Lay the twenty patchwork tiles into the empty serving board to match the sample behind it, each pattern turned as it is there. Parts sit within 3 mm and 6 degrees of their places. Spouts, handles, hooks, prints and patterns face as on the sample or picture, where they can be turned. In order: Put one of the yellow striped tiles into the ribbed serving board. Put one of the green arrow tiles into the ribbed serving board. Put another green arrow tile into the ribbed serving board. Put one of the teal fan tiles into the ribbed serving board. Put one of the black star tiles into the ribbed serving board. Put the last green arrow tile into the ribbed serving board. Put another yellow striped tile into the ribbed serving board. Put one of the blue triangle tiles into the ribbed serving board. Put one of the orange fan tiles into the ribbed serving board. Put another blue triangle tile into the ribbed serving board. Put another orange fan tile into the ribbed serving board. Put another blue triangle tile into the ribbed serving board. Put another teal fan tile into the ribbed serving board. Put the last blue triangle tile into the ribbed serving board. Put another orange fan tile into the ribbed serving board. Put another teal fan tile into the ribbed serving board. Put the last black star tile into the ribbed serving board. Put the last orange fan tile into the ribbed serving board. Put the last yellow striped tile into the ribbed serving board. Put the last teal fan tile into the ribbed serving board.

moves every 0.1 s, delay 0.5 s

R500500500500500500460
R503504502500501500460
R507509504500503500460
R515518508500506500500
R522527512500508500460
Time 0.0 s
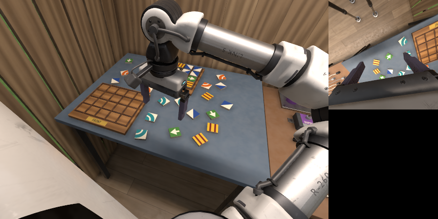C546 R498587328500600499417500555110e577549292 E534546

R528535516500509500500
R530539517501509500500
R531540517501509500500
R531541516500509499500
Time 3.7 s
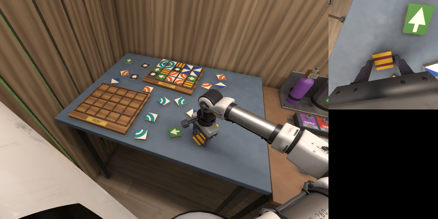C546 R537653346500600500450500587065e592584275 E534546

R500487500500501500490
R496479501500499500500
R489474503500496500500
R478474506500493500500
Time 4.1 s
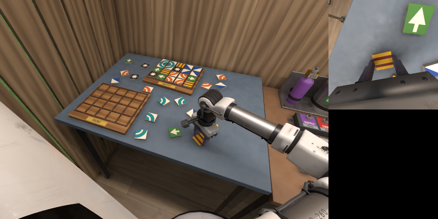C546 R537653346500600500450500587049e592584275 E534546

R467478509500491500500e488493526
R456484512500490500500
R448490515500489500500
R443494516500489500500
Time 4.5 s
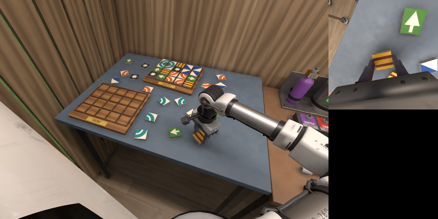C546 R536646347500600500449500586049e592581276 E534546

R441497517500489500500
R440499516500489500500
R441500517500489500500
R441500517501489501500
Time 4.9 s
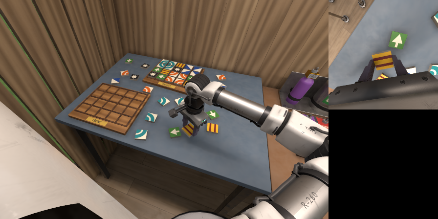C546 R520640351500600500438500578049e585578289 E534546

R441499517501489501500
R441499516500489501500e452504534
R441499516500489500500e450505531
R443501516501490500500
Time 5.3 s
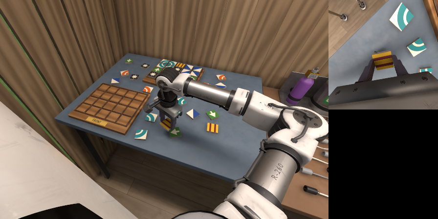C546 R499639357501600499428501569049e575577303 E534546

R447503515501490500500
R454504513500489500500
R463505510500489500500
R474506507501490501500
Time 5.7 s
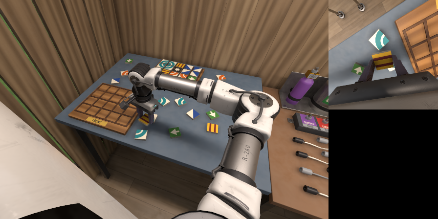C546 R472639364500600499417501555049e552579321 E534546

R484507505501492501500
R492507503500494500500
R497506501
R499504500
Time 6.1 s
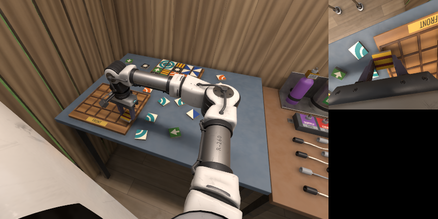C546 R455641369501600499410501544049e537579328 E534546

R500502500
R501501500
hold
hold
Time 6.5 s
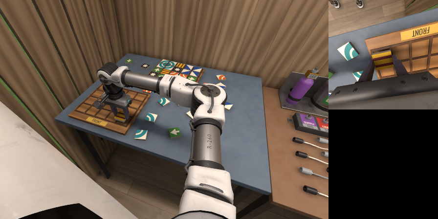C546 R449644371501600500406501534049e529581330 E534546

hold
R501504502
R503508503
R503509503
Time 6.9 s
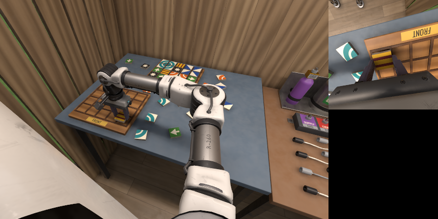C546 R449644371501600500406501534049e529581330 E534546

R501506502
R500506500
R499508500
R500508500
R500507500
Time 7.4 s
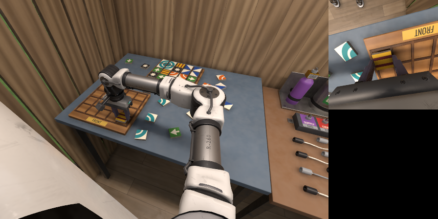C546 R450647372501600500406501534049e530582330 E534546

hold
R500503500500500500500
hold
hold
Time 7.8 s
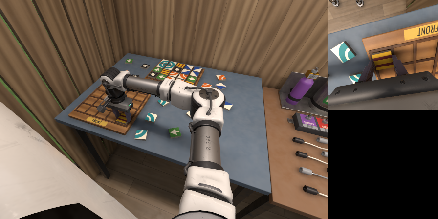C546 R450650372500600500406500534049e529584330 E534546

hold
hold
hold
R500504500500500500515
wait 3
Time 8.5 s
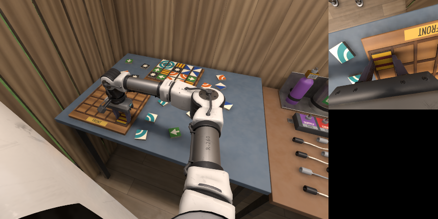C546 R450650372500600500406500534049e529584330 E534546

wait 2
R501498499
R501492499
R504485500500502500500
R510481501500504500500
R520482502500506500500
